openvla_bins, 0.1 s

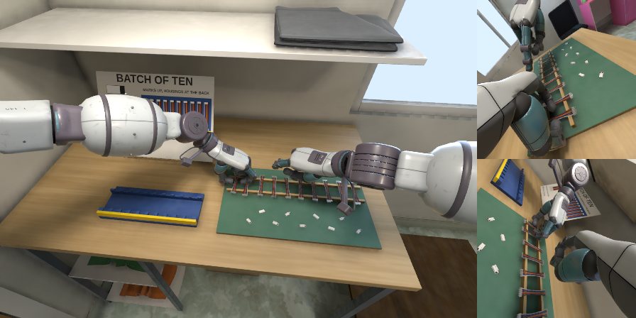R 188 47 700, 9 34 94, -81 -52 26, 0, tips 44 96 117, 41 136 150, 7 49 80. L -5 79 779, 9 70 71, -100 3 9, 9, tips 25 -38 133, 26 -79 135, 8 -54 92. Base. Head 0 46. Camera 629, 0 -70 -72

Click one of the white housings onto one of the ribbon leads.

128 128 128 128 128 128 0 128 128 128 128 128 128 128 128 128 128 128 128 128 128 128 20 128 128 128 128 128 128 128 128 128 128 128 128 128 128
